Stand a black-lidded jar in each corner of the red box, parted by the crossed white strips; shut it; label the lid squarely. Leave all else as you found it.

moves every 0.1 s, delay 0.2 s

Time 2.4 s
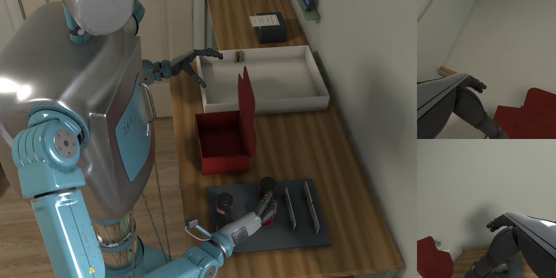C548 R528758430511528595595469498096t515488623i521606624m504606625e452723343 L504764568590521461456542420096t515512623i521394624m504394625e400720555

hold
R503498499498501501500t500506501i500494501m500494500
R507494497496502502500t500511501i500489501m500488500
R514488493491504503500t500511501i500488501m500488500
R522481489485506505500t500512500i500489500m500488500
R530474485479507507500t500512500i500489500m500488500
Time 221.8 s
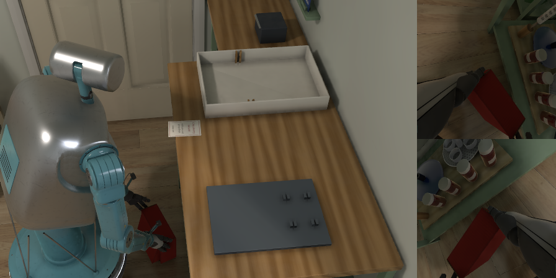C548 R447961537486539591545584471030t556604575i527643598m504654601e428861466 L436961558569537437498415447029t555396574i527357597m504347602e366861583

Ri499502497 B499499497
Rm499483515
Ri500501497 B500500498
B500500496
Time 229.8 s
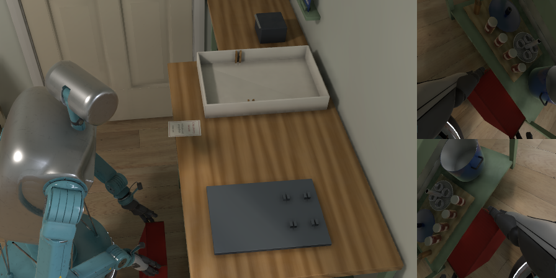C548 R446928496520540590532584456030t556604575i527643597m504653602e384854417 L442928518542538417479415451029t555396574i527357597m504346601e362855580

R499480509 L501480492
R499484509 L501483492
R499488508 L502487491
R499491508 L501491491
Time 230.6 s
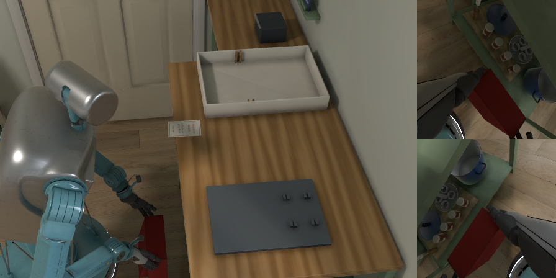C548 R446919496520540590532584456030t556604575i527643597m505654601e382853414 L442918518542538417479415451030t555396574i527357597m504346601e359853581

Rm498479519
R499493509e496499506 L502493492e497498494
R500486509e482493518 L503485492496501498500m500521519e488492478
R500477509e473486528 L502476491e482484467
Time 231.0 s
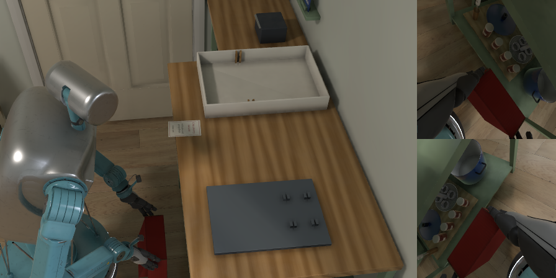C548 R446919496520540590532584456030t556604575i527643597m504654601e381853415 L442918518542538417479415451030t555396574i527356597m504346601e359853580

R500471508505499499500m499480518e472481532 L502470492e482480464
R499470508e475479531 L501469492m499521518e484479465
R498473508e481480529 L500473492e489479469
R498479509e486480528 L500479491e493480472
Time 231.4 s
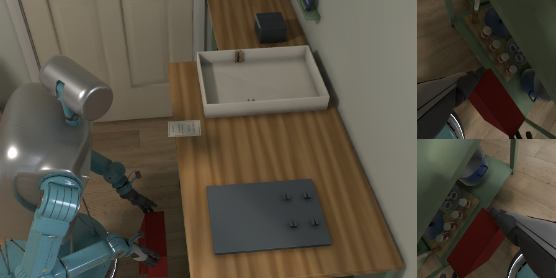C548 R446908496520539590533584456030t556604575i527643597m504654601e370845427 L443908518542537418478416451030t555396574i527356597m505346601e351845566

R497487509505499502500e490484527 L500487491m499522518e497483474
R497495508e495491519 L499495491495501500500e499491481
Rm499480518 Le501498491
hold
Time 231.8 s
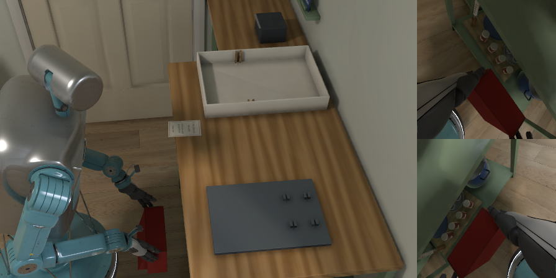C548 R446903496520539590533584456030t556604575i527643597m504654601e364838438 L442902518542537418478416451029t555396574i527357597m505346601e348838555

hold
hold
Rm499479517
hold
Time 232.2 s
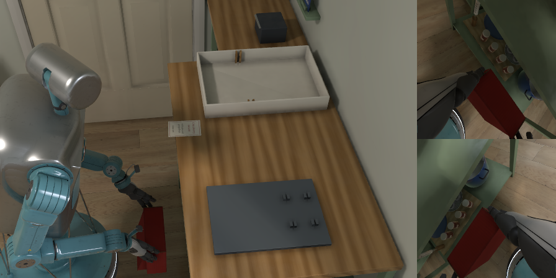C548 R446903496519539590532584456030t556604575i527643597m504654601e364839439 L442903518542538417479416451029t555396574i527357597m505347602e348838553

R499496509m499478518 L501495492
R499493509m499478518e504498493 L502492492e502499509
R499489509m499477519e505495489 L502488491e503496513
R500485509505499500500e506492488 L502485491e503493514
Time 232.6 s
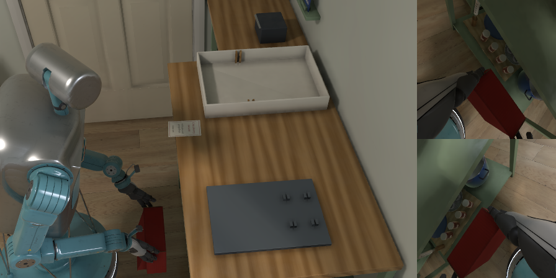C548 R446903496519539590532584456030t556604575i527643597m505654601e364838438 L442903518542538418479416451029t555396574i527357597m505347602e348838554

R499483509e506490489 L502482491e503490513
R499480509505499500500m498477519e506487489 L502479492495501498500e503487513
R499476509e506484489 L501475492e502484512
R499473509m498476519e505482489 L501473491e502483512
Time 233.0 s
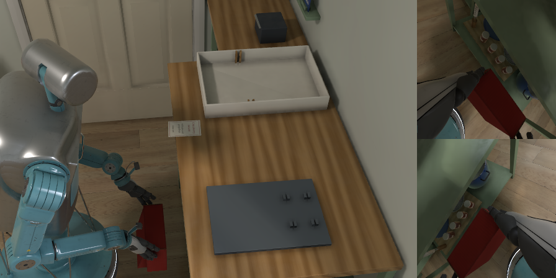C548 R446897496520539590533584456030t556604575i527643597m505653601e365834435 L443896518543537418479416451029t555396574i527357597m505347602e349834558

R499471509m498476520e505482489 L501470491e502482511
R499471509505499500500e504482490 L501470491e502482510
R499474509e505482491 L501473491m498521518e503482509
R498475510m499477519e505481492 L501475491e503482509
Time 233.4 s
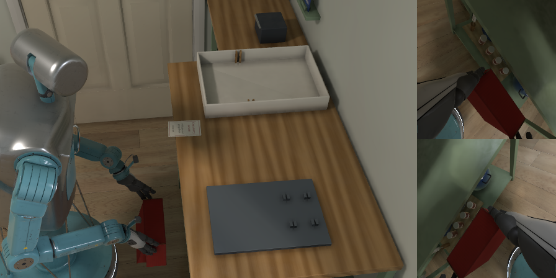C548 R446887496520539590533584456029t556604575i527643597m504653602e366826431 L443887519543537418478416451029t555396574i527357597m505347602e348826561

R499475510e505481493 L501476491e504481509
R499475509m499477519e505481494 L501475491m499522519e504481508
R498476509e505481494 L501475491e503481507
R498477509e505481494 L501476491e503481507
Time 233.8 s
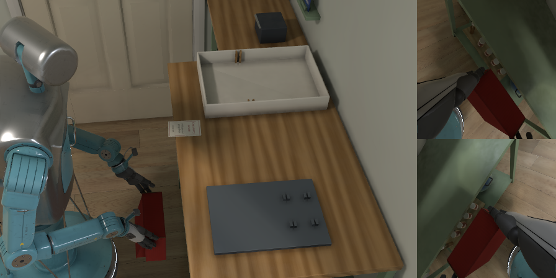C548 R446877496520539590533583456029t556604575i527643597m505653602e367818429 L443876519543537418478416451029t555396574i527357597m504346601e349818564

R498476509m498478519e505480494 L501475491e503481507
R499476509e505480494 L501476491e504480507
R499475509e505480495 L501474491e503480507
R499475509e505480495 L501475491m500523520e503480506
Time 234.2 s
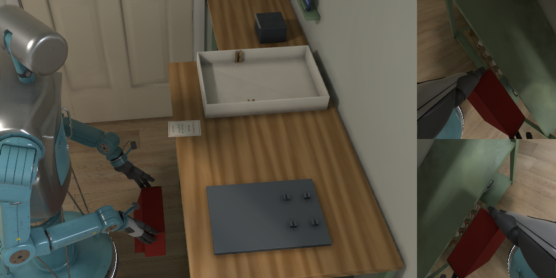C548 R446869496520539590533583456030t556604575i527643597m504653602e368810427 L443868518543537418478416451030t555396574i527356597m504346601e349810566

R498476509e505480495 L501475491e503480506
R498477509e505480495 L500476491e504480506
R498477509m499478518e505480496 L501476491e504480506
R498476509e505479496 L501476491e504480505
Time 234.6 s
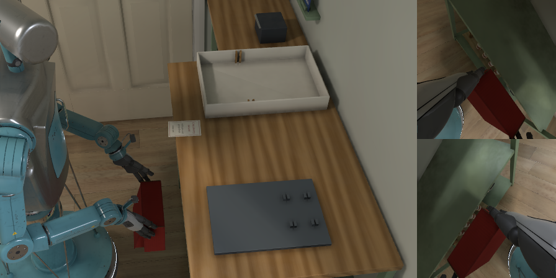C548 R446859496520539590533583456030t556604575i527643597m504653602e369801425 L443858518543537418478416451029t555396574i527357597m505346602e349801568

R499476509e505479496 L501476491e504479505
R499476510e504479498 L500476491e503479504
R498477510e503479499 L500476491m499523519e503479502
R498475509e502479499 L501474491e502479501
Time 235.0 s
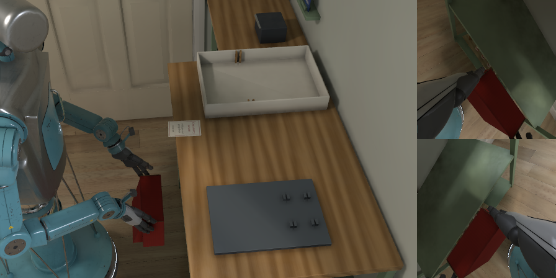C548 R446851496520539590533583456029t556604575i527643597m505653603e370793424 L443851519543537418478416451029t555396574i527357597m505346602e350793569

R498475509e502479499 L501474491e502479501
R499476509e502479500 L501476491m499523519e503479501
R498475509m498479518e502479500 L501475491e502479501
R498475509e502479500 L501475490e502479501
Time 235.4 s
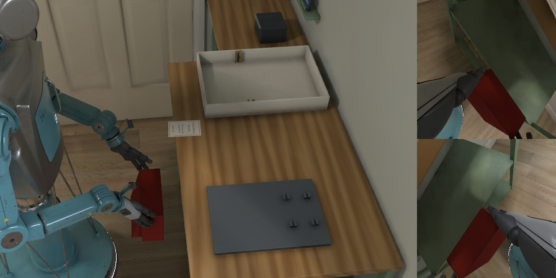C548 R446843496520539590533583456030t556604575i527643597m505653602e370784424 L443842519543537418479416451029t555396574i527357597m505347602e350784569

R498477509505499501500e502479500 L501476490m499523518e502479500
R498477510e503479501 L501476491e502479500
R498475510e502479500 L501474491e502479501
R498476510e502479500 L501475491e502479501
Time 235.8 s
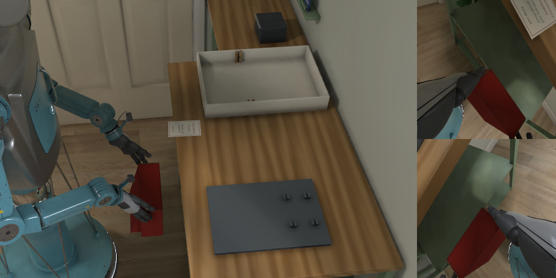C548 R446834496520540590533583456030t556604575i527643597m504654602e370775424 L443833519543537418479416451029t555396574i527357597m505348603e350775569

R498477509e502479501 L501476490e502479500
R498477509e502479501 L501476490e503479500
R499475510e502479501 L500475490m498522518e502479500
R498475510e502479501 L500475491e502479500
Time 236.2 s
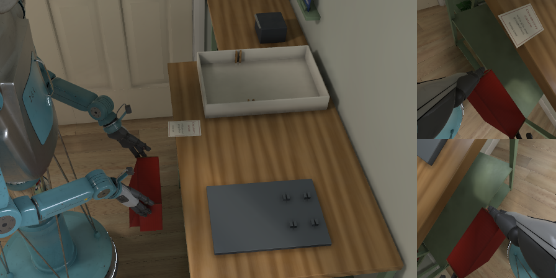C548 R446825496520540590533583456030t556604575i527643597m504654602e369766424 L443825519543537418479416451029t555396574i527357597m505348603e350767569

R498476510m498478518e502478501 L500475491m498521518e503478501
R498476510e502478501 L501475491m499521518e504477502
R498475510e502478501 L501475491e505477504
R498475509m499479517e502478500 L501475491495501500500e504478504
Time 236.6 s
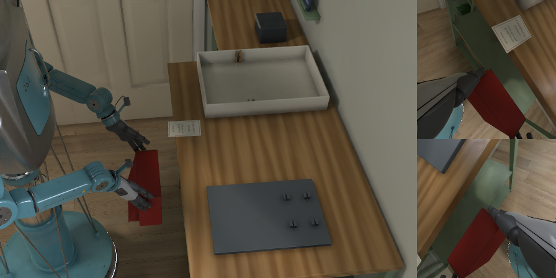C548 R446817496520540590533583456030t556604575i527643597m504653602e369757425 L442816519543537418479416451029t555396574i527357597m504347602e350757569

R498476509e502478500 L500476491m500522519e503478502
R499479509e503478501 L500478490e503478500
R499482509e503479502 L501481490e504479499
R498486510m499480517e503484502 L501485490e503484499
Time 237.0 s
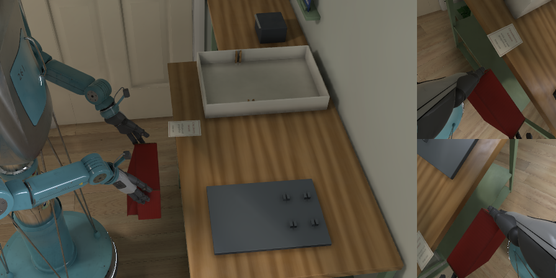C548 R446808496520540590533584456029t556604575i527643597m504652603e370748425 L442807519542538418479415451029t555396574i527357597m504346602e351748570

R498489510e502491501 L501489491e502491500
Re502496501 L501492490e502496500
Rm499480517
Lm499522519
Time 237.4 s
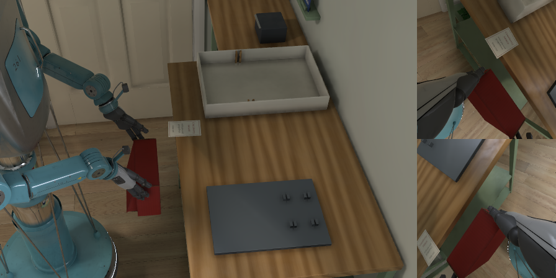C548 R446804496520540590533584456030t556604575i527643597m504653602e370743425 L442803519542538418479415451029t555396574i527357597m504346602e351743570

hold
Rm499480517 L501495491m499523519
hold
hold
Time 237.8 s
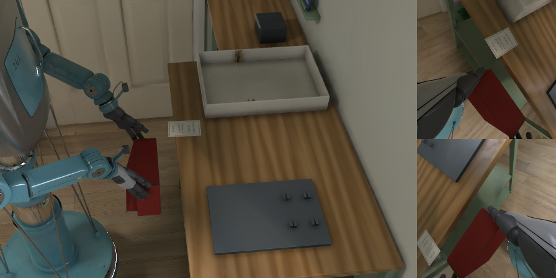C548 R446804496520540590533584456030t556604575i527643597m504653602e370743425 L442803518542538418479415451029t555396574i527357597m504346602e351743570

R499494509 L501494491
R499491509 L501491491
R499488509 L501487490
R498485509505499501500 L501484490
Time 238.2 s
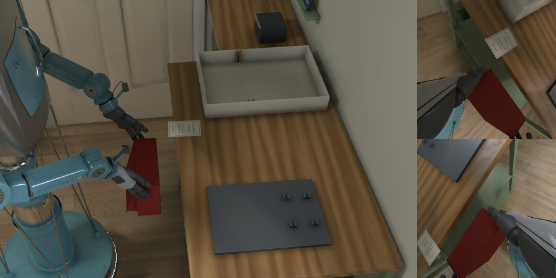C548 R446803496520540590533584456030t556604575i527643597m505653602e370743425 L442803519542538418479415451029t555396574i527357597m504347602e351743570

R498481509 L501480491
R499477510 L501476491m499522518
R499474510m498481517 L501473491
R499472509 L500471490
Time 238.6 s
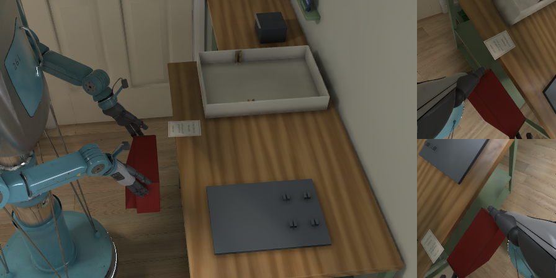C548 R446798496520540590532584456030t556604575i527643597m505653602e369743424 L442797519542538418479416451029t555396574i527357597m504347602e350743571

R498471509 L500470490m500521517
R498471509 L501470491
R498471509m498479518 L501470492e502499505
R499471509 L501470492m499521517e503499505
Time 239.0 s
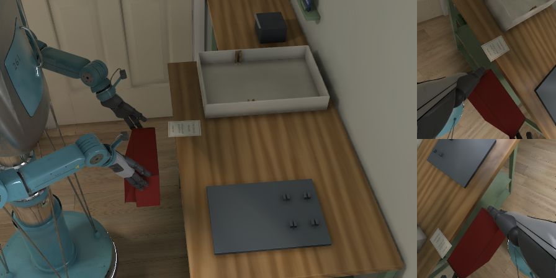C548 R446788496520540589532584456030t556604575i527644596m505654601e368743423 L442787518543538418480415451029t555396574i527357597m505347602e348743571

R499471509m498479519 L501471491e503500503
R498471509m498479518 L501471491e503500501
R499472509 L501471491e504500501
R501473509 L502472491m499521518
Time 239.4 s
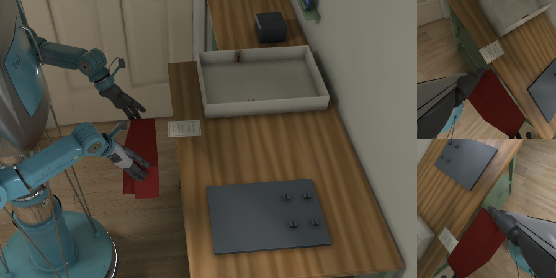C548 R446776496520540589532584455030t556604575i527643597m504654601e369743422 L443776518543538418480416450029t555396574i527357597m505347602e349743573

R503475509 L505475492
R505478510m498478518e511500501 L507477492m498521518
R508482510 L510480493
R510484510 L512483493
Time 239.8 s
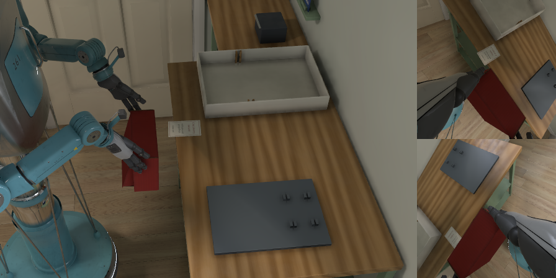C548 R447768497520540589532584455030t556604575i527643597m504654602e373743423 L444768519543538418480415451029t555396574i527357597m505346601e353743573

R511487510 L514486493
R511489510m499479518 L514489493m499522519
R510491510 L512491493
R508493510 L509492492
